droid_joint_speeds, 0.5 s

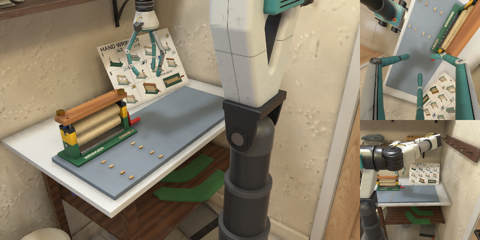R joints 102 47 -108 125 92 -78 80, 480 -153 281, 0 0 -100, 100 -6 0, 69, tips 0 -41 199, 35 21 200, -35 21 199. Torso joints 507. Base. Camera -306 624 706, 56 -67 -49, -77 -63 -3

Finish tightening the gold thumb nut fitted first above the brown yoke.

[0.00, 0.01, 0.00, 0.01, 0.00, 0.00, 0.00, 0.60, 0.000, 0.000, 0.000, 0.000, 0.000, 0.000, 0.000, 0.000, 0.000, 0.000, 0.000, 0.000, 0.000]
